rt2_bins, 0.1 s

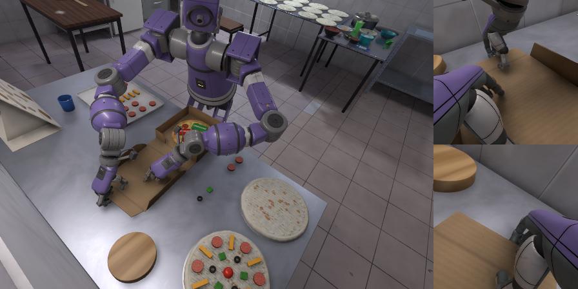R 672 -27 0, -10 20 -98, 98 -15 -13, 29, tips 16 16 107, 16 77 108, 6 43 75, -10 41 66. L 527 49 15, -14 -35 -93, -93 37 0, 63, tips 16 6 123, 15 -99 125, 6 -43 74, -10 -40 66. Base. Camera 959 380 759, -67 -18 -72, -38 92 12

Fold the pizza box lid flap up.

0 125 129 130 128 128 128 178 128 128 128 128 128 128 128 128 128 128 128 128 128 128 128 128 128 128 99 128 128 128 128 128 128 128 128 128 128 128 128 128 128 128
